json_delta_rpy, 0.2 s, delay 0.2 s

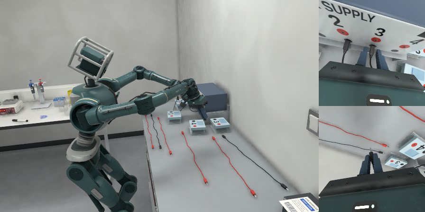R 657 -76 196, 40 3 -91, -59 77 -23, 11. L 665 356 118, 69 10 -72, 15 -99 1, 25. Base. Camera 462 -1428 765, -4 94 -34, 100 2 -6

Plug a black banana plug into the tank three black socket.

{"right": {"position": {"x": 1.5, "y": 22.1, "z": 37.4}, "rotation": {"roll": 8.8, "pitch": -5.5, "yaw": -7.2}, "grip": 0.00}, "left": {"position": {"x": -15.9, "y": -0.2, "z": 46.6}, "rotation": {"roll": 0.0, "pitch": -0.1, "yaw": 9.9}}}
